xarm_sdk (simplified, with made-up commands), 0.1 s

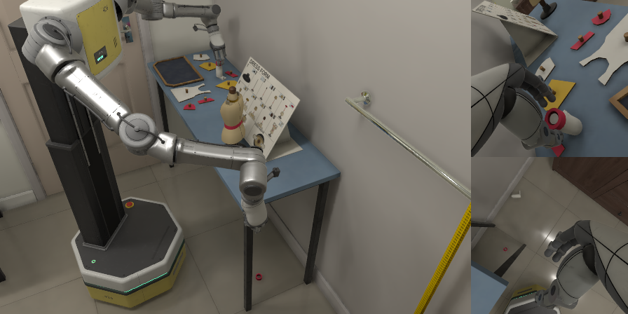R 721 -285 930, -42 61 -67, 46 -49 -74, 59, tips 13 14 134, 26 88 136, 7 89 135, -11 43 71. L 290 761 901, 6 8 -100, -60 80 3, 48, tips 13 -18 134, 26 -82 136, 7 -83 135, -11 -43 71. Base. Camera 921 -1170 1916, -21 74 -64, 97 26 -1
right.set_servo_cartesian([720.7, -285.3, 929.9, -132.3, -4.1, 38.6])
right.set_gripper_position(480)
right.move_thumb(12.5, 13.7, 134.1)
right.move_index(25.7, 88.2, 135.8)
right.move_middle(6.5, 88.6, 135.4)
right.move_ring(-10.9, 43.3, 71.5)
left.set_servo_cartesian([290.3, 761.5, 901.4, 178.5, 5.5, -143.0])
left.set_gripper_position(394)
left.move_thumb(13.3, -18.4, 134.5)
left.move_index(26.0, -82.3, 135.6)
left.move_middle(6.7, -83.0, 135.2)
left.move_ring(-11.1, -43.0, 71.2)
base.move(0.0, 0.0, 0.0)

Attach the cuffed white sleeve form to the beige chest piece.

right.set_servo_cartesian([720.5, -285.5, 929.8, -132.4, -4.1, 38.6])
right.set_gripper_position(481)
right.move_thumb(12.4, 13.6, 134.1)
right.move_index(25.8, 88.1, 135.8)
right.move_middle(6.6, 89.4, 135.6)
right.move_ring(-10.9, 43.3, 70.8)
left.set_servo_cartesian([289.8, 760.3, 902.2, 179.4, 7.8, -133.9])
left.set_gripper_position(396)
left.move_thumb(13.2, -18.5, 134.5)
left.move_index(26.0, -82.4, 135.6)
left.move_middle(6.7, -83.1, 135.2)
left.move_ring(-11.1, -42.9, 71.2)
